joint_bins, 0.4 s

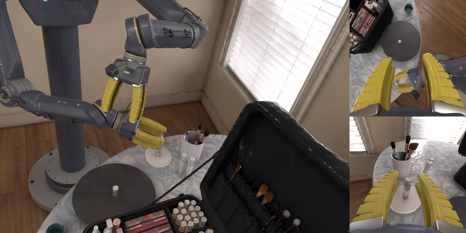R joints 25 2 -43 82 -144 32 -35, 640 182 843, 56 79 -27, 82 -58 0, 43. L joints 72 22 -69 94 -142 101 -19, 655 8 1011, 21 -30 -93, -81 -58 0, 71. Camera 1237 -258 1505, -63 50 -60, 52 84 16

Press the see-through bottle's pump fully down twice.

131 125 133 140 113 142 136 8 128 128 128 128 128 128 128 162
